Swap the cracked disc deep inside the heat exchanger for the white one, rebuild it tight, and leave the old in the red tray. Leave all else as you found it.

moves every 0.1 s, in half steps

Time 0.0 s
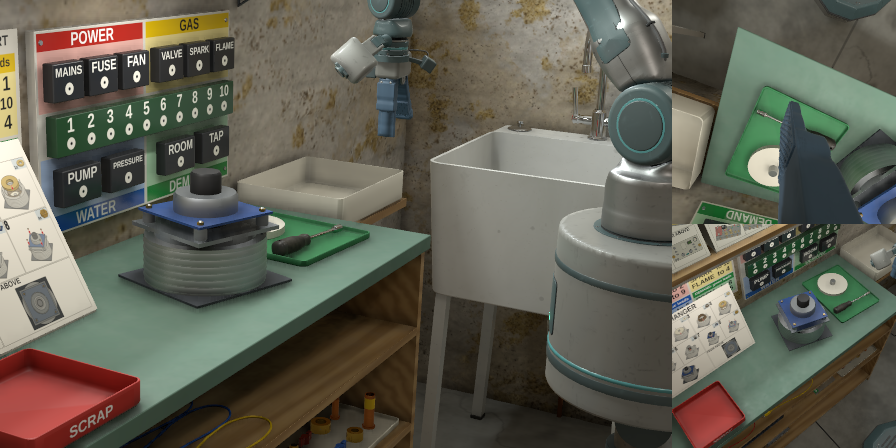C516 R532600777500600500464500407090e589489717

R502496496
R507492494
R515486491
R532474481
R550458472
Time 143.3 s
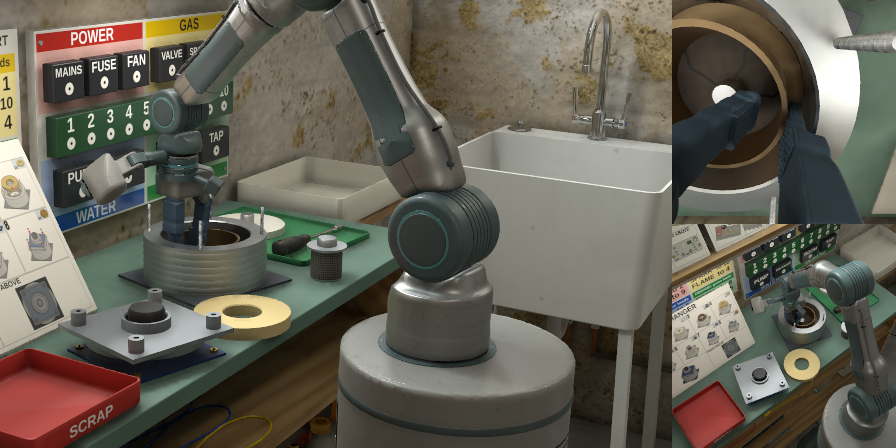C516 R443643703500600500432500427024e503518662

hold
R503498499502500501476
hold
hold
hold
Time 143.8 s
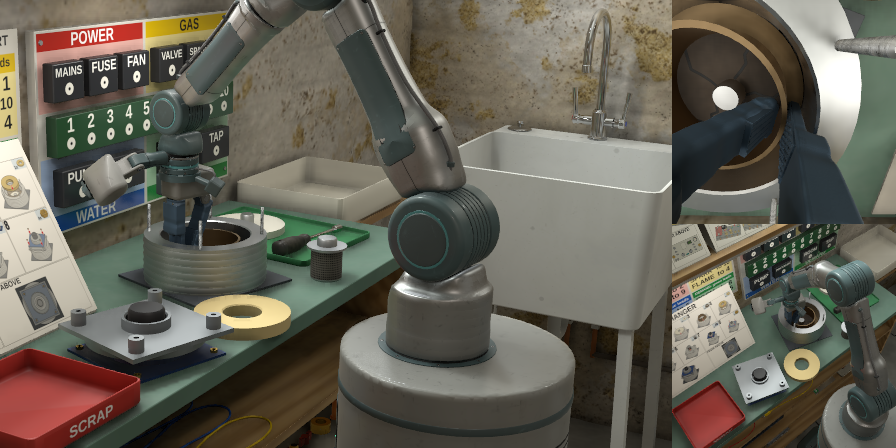C516 R443643703500600500432500427008e503518662

hold
hold
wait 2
R501486498
R501470498
R501446498
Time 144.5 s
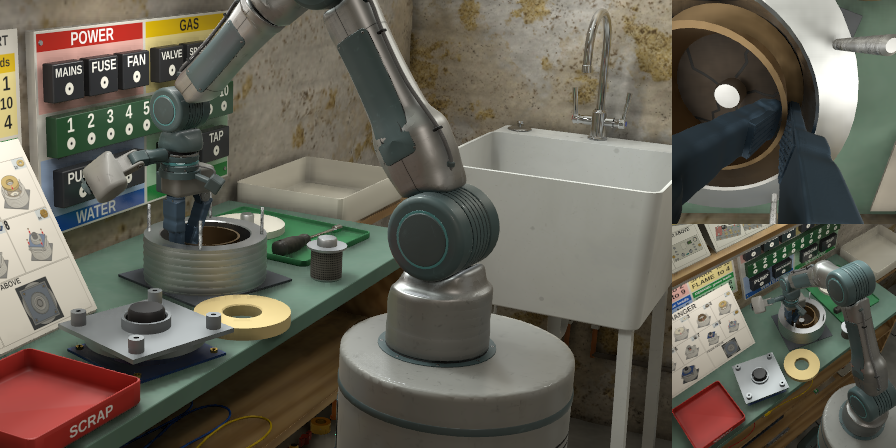C516 R443641703500600500432500427004e504517661

R501428498
R501418498
R501418498
R503420499
R503420497
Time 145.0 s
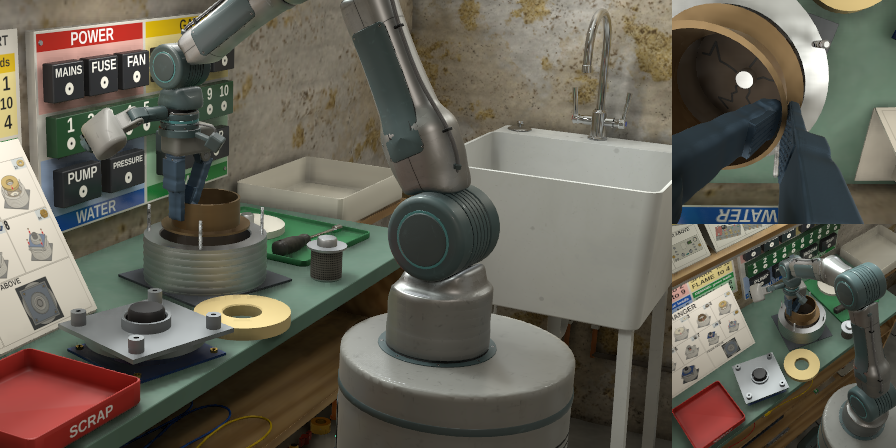C516 R443623703500600500432500427004e512512656

R507420490
R510426478500496500500
R523448449500492500500
R537474422501488498500
R546494400501484498500
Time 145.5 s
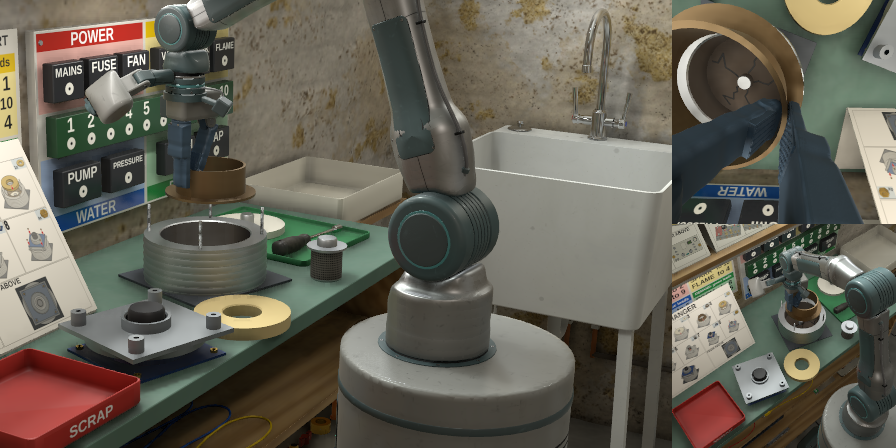C516 R446609696499600500434500424004e522507647

R550504393501484498500
R551508389498484499500
R551510389498484499500
R550518393498482499500
R548532397498484499500
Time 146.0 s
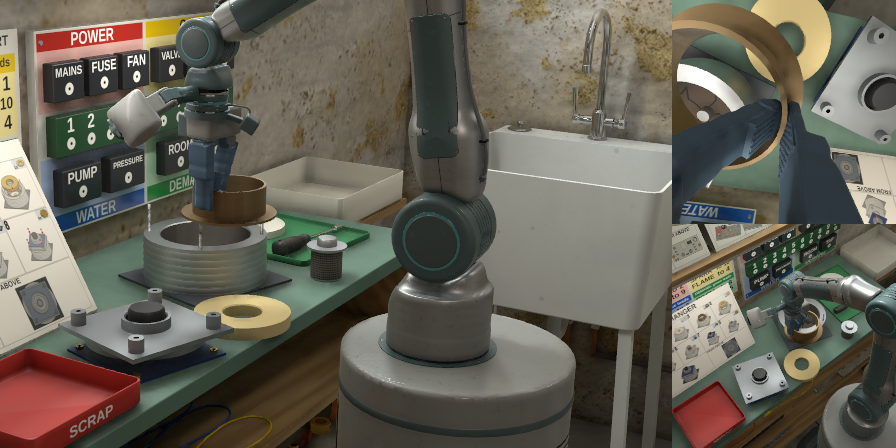C516 R459611667499600501447500415004e538503635

R541558413498486499500
R533580430498488499500
R523594453
R516592470500496500500
R509582484
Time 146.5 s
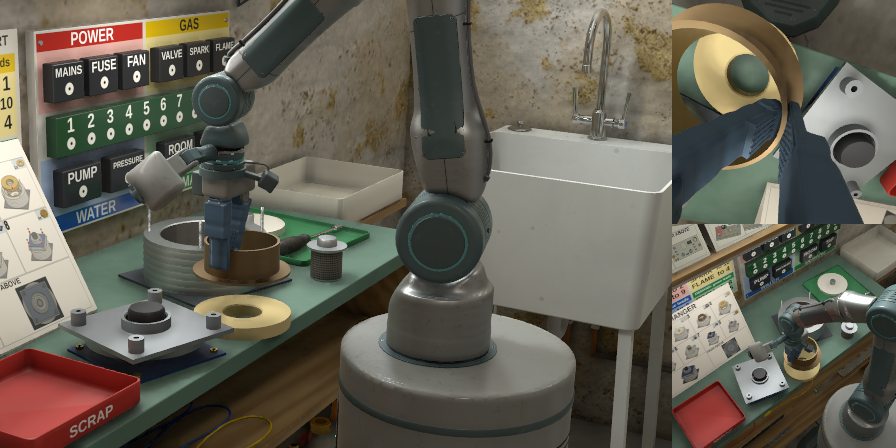C516 R466631651500600500455500411004e535504634

R506570492
R503552497
R502536501
R502522501
R502516501
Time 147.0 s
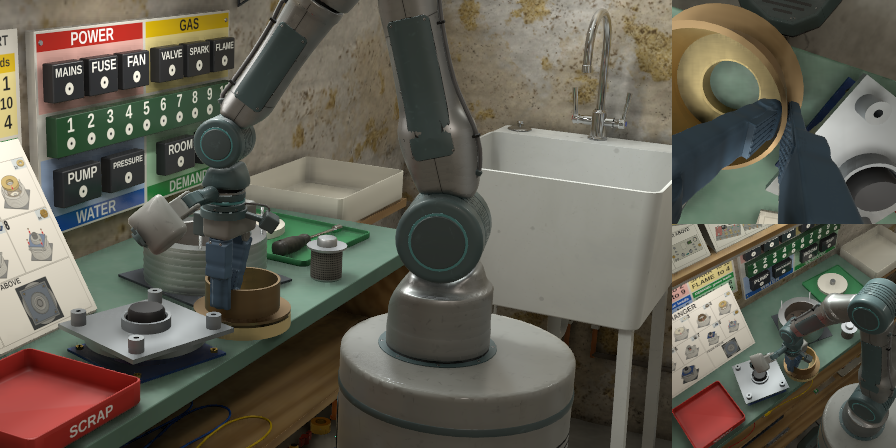C516 R467645651500600500455500411004e525506637

hold
R503502499500500500518
hold
hold
hold
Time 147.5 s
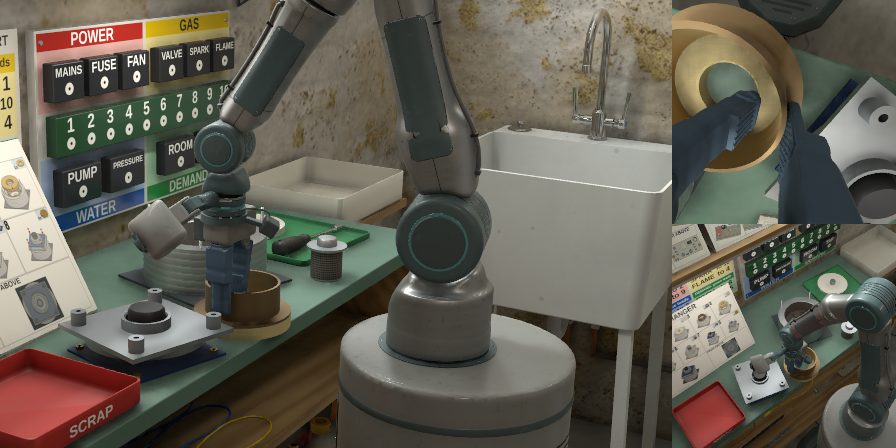C516 R467646650500600500455500411024e523506637

hold
hold
R501488498
R499476497
R499452497
R500432500500500500520
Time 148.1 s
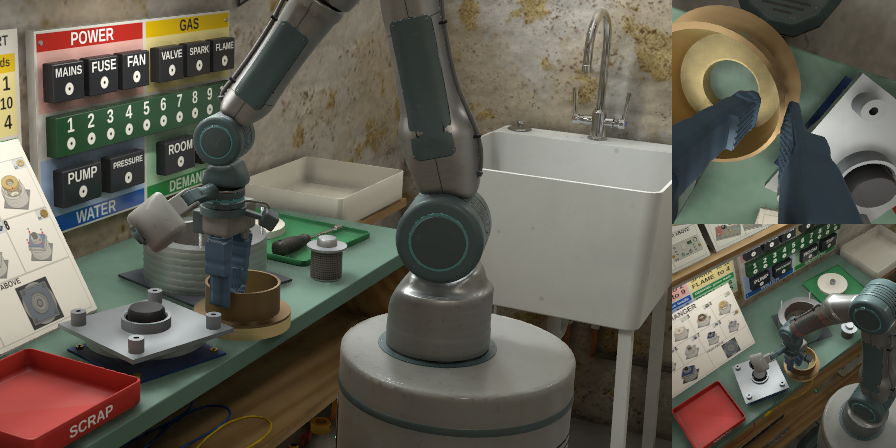C516 R467643650500600500455500411024e527505636

R496412518500502500500
R491406540500506500500
R485416568501510498500
R479432587501512498500
R475448601501514498500
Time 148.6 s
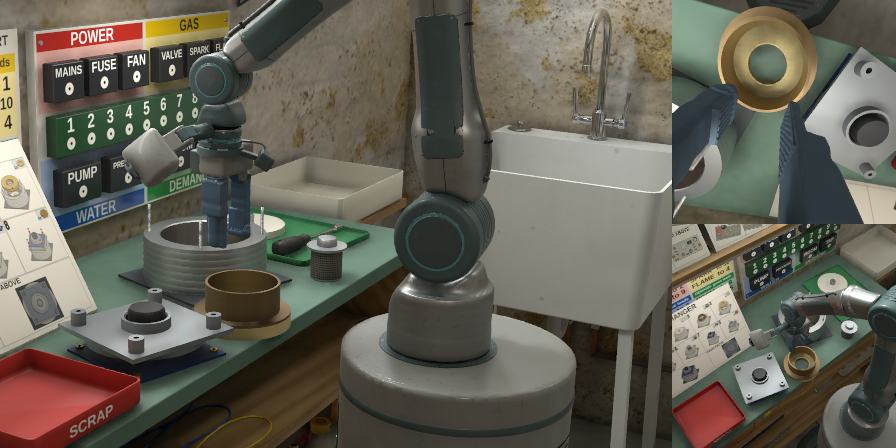C516 R463621662500600500450500413044e537503635

R475460607500514500500
R473476610500516500500
R472488612503516499500
R471496614503516499500
R475498611503516499500
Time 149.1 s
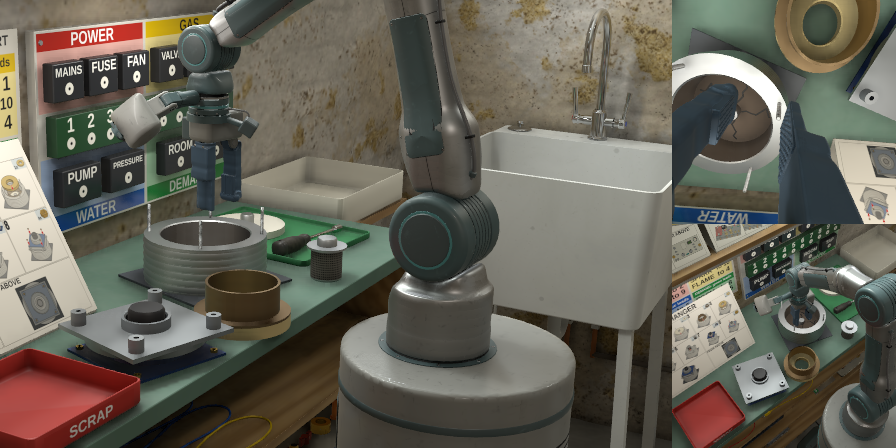C516 R457615686500600499440500420044e527506645

R477502601502514501500
R480504585502512501500
R485504559502508501500
R490504537
R497502516502502501500
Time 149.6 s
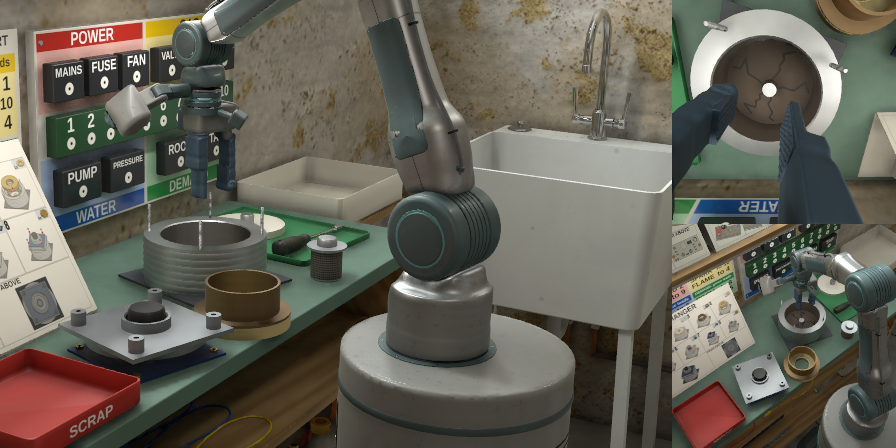C516 R451616708500600499432499426044e518510655

hold
hold
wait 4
R501496498
hold
hold
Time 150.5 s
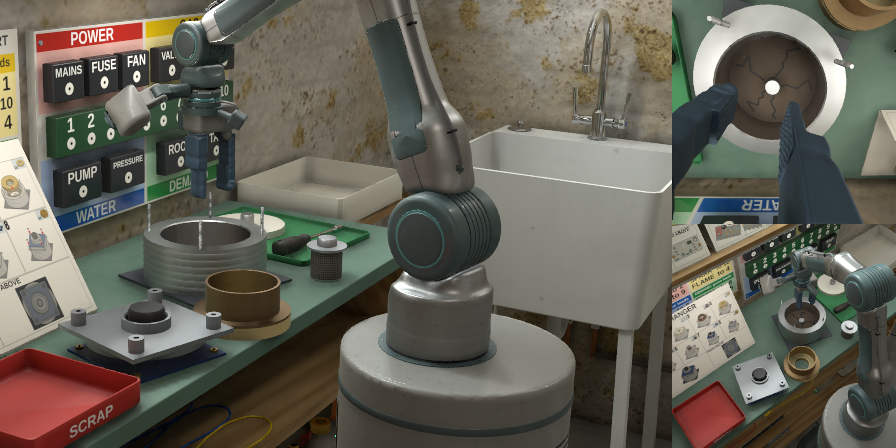C516 R451616709500600500432500427044e518510655

R502498496
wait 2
R500508500
R497524501
R497550503
R494570504
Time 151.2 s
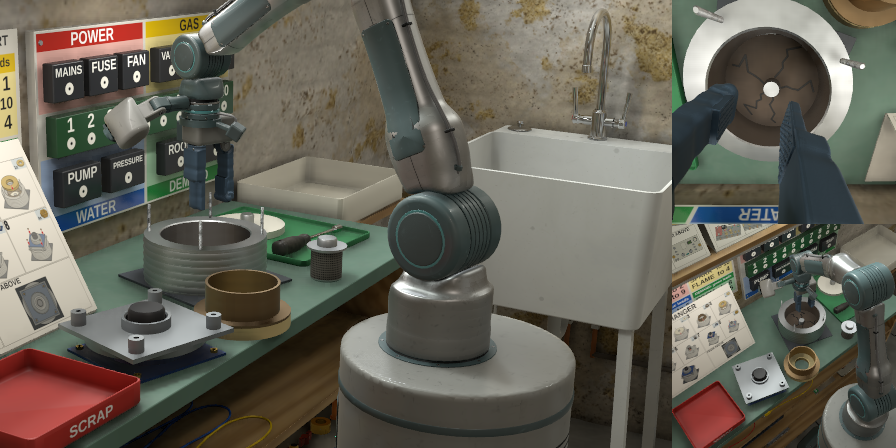C516 R450623709500600500432500427044e516511657

R494580504
R497578501
R501572498
R503566499
R502554501
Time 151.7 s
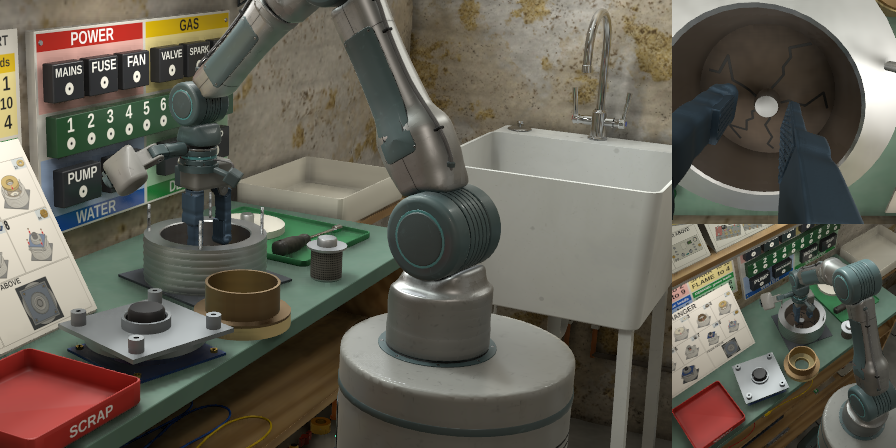C516 R450643710500600500432500427044e507517664

R504542502
R505528502
R507518503
R504506502
R503500499
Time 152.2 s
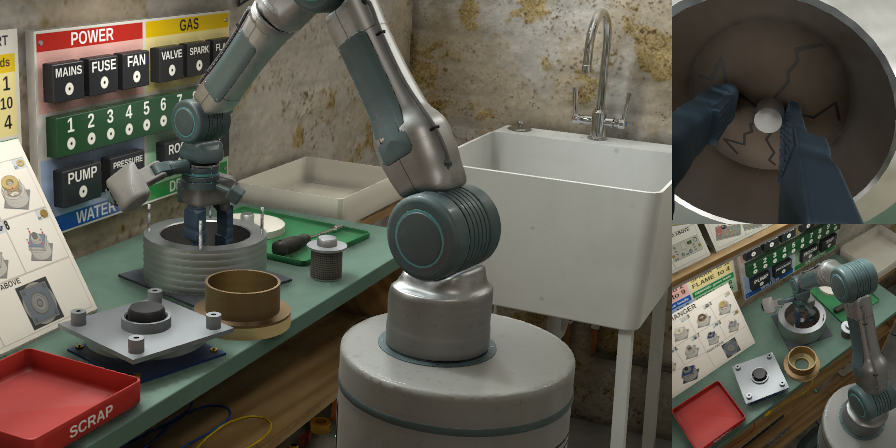C516 R450648711500600500432499427044e505519667

R501498498501500498460
R501498498501500498460
R501498498500500500460
R501498498501500503464
hold
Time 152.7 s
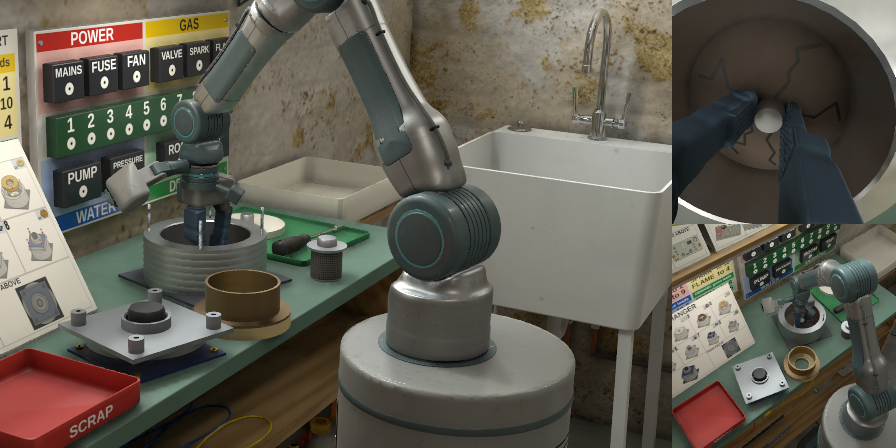C516 R450648711500600500432500427027e505519667

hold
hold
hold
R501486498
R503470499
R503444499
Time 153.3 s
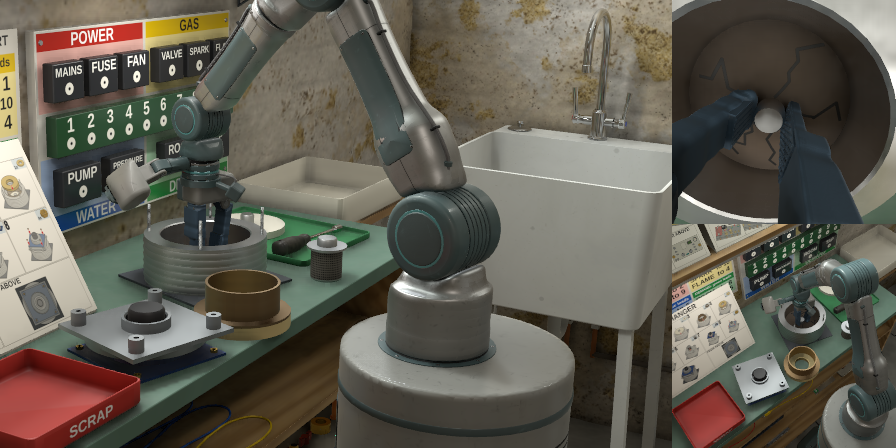C516 R450646711500600500432500427027e506518666

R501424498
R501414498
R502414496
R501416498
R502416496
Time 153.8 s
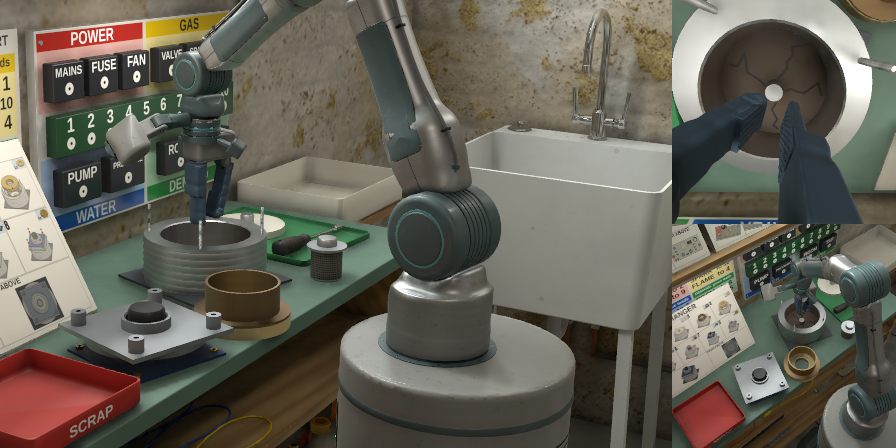C516 R451629711499600500432500427018e514513659

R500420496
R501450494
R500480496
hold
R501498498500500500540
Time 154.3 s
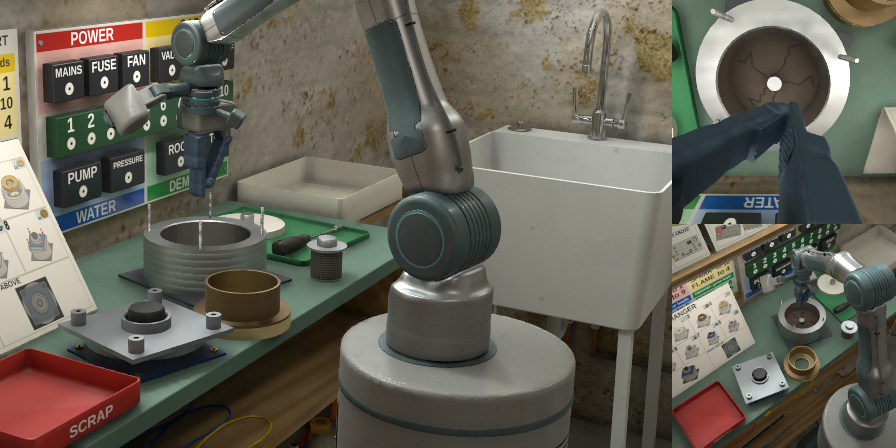C516 R450616710499600500432500427000e517511656

R501506498500500500540
R501520498500500500540
R499546497500500500535
R499568497
R499578497
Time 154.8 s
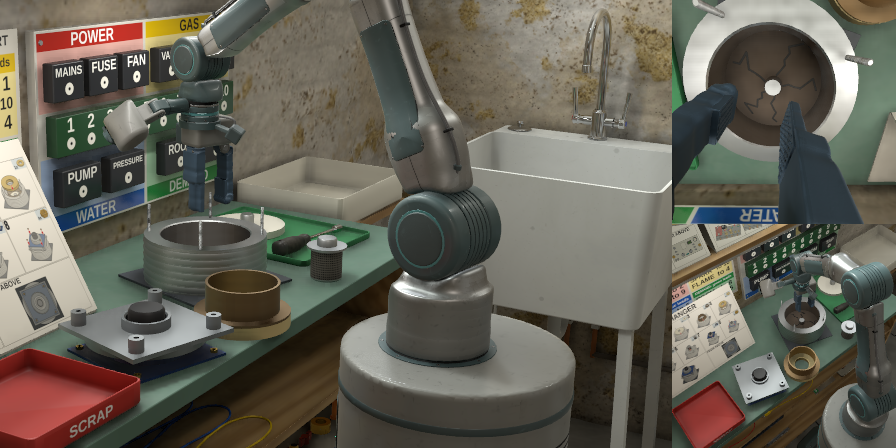C516 R450622710500600500432500427044e514512659

R499578497500500500500
R501570498
R501566498
R503556499
R504546500
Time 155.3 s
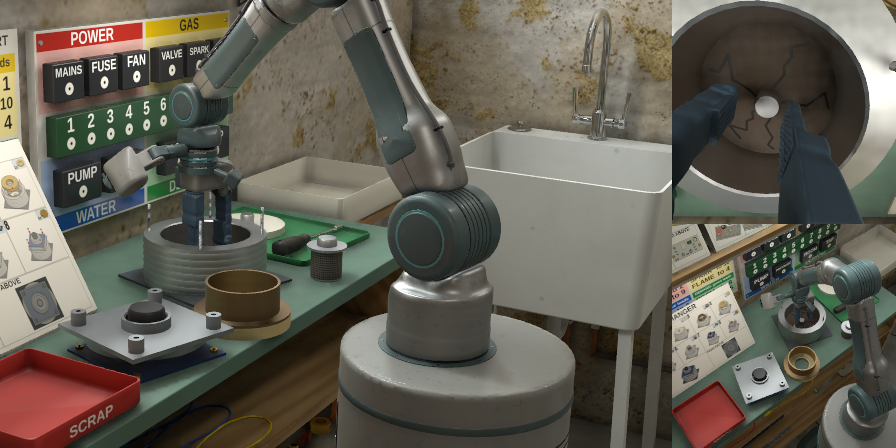C516 R450643710500600500432500427044e507517665

R505532502
R507522503
R505510502
hold
hold
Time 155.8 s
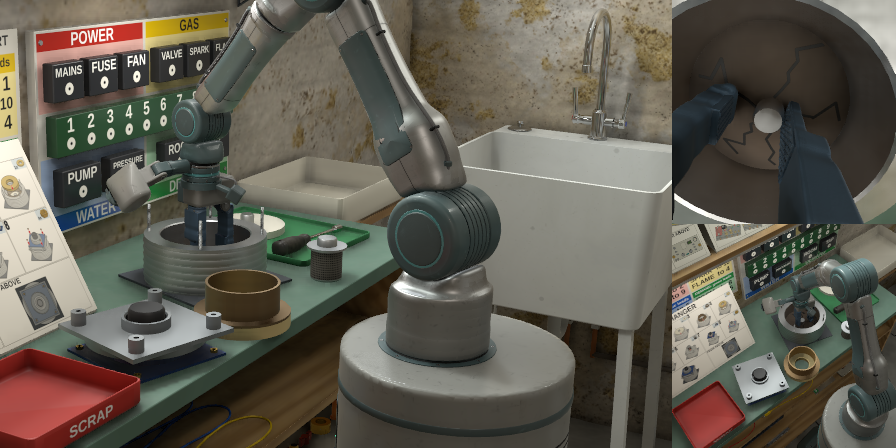C516 R451648711500600500432500427044e505519667

R503498499500500500460
R503498499500500500460
R503498499500500500460
hold
R503498499500500500473
hold
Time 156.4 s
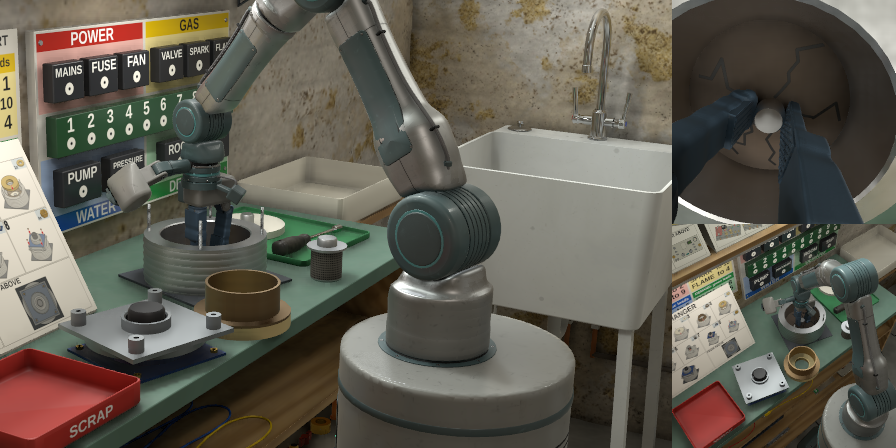C516 R451648711499600499432499427027e505519667

hold
hold
R501486498
R503470499
R502444501
R503424499
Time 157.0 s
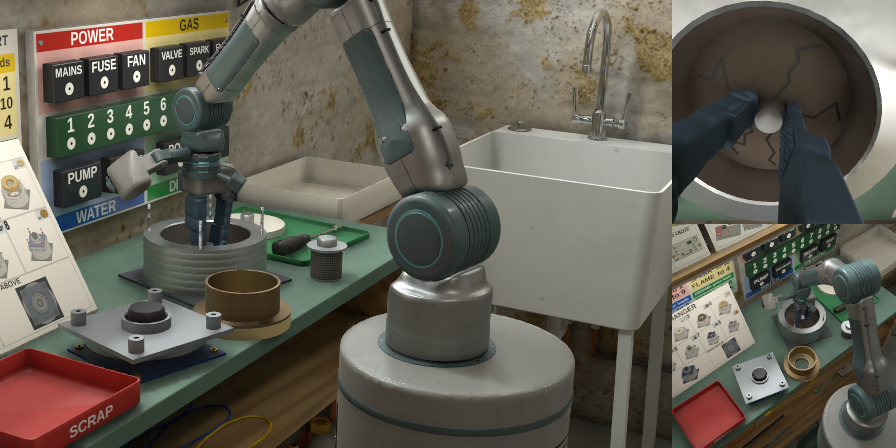C516 R451641711499600499432499427027e507517665

R503414499
R503412499
R503414499
R501414498
R498414495
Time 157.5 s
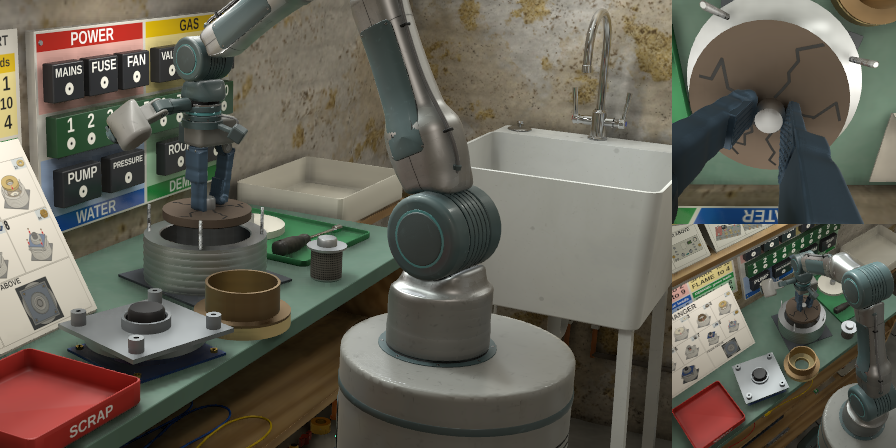C516 R451620711499600500432499427027e515512658

R496418485
R491436457
R480460426
R474486396
R469502383
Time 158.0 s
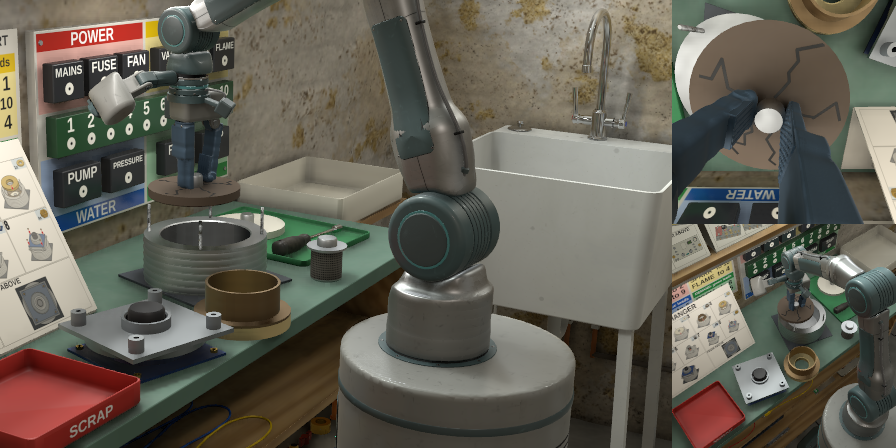C516 R446610696500600500432500427027e520508650

R467510376
R466512375
R467514376
R467518376
R467520378
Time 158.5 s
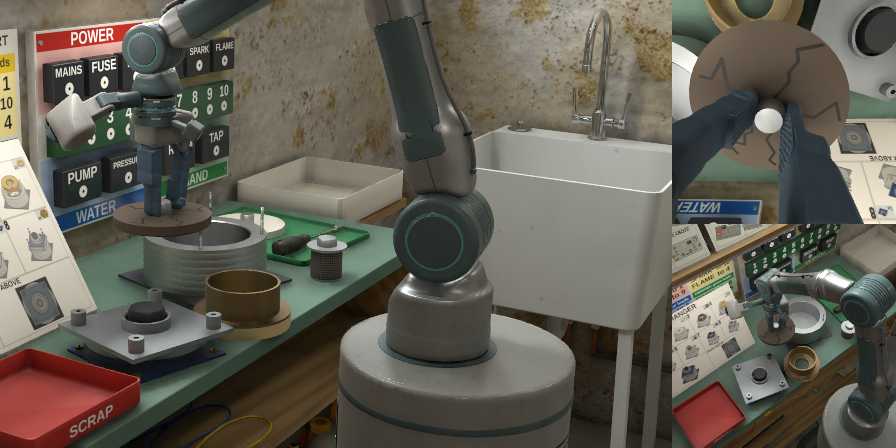C516 R438614665500600501432501427027e520507641

R467522378
R468524379
R468524379
R468524379
R468524379
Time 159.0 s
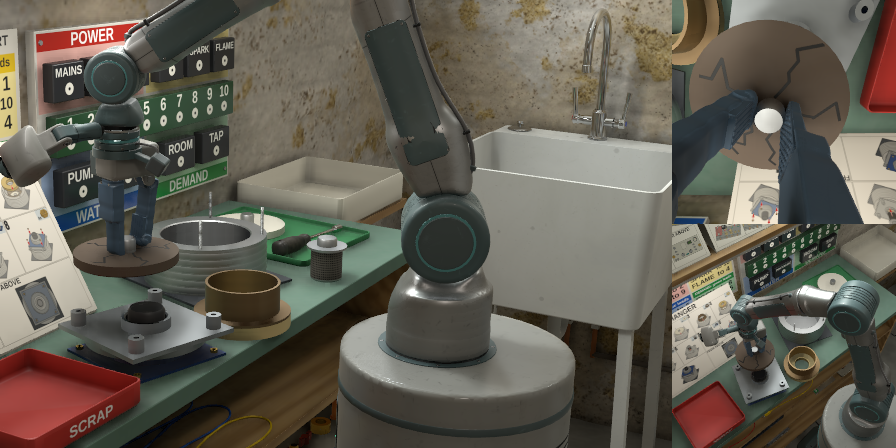C516 R430620635500600501432501427027e513509633

R468524379
R467524378
R466522380
R468524381
R468524381
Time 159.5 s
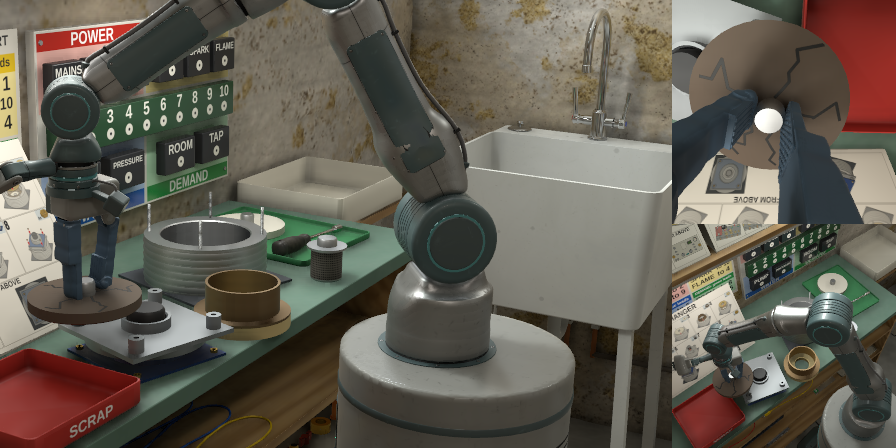C516 R421627604500600501432501427027e502514623

R468524381
R468524381
R470528384
R474536401
R479546423
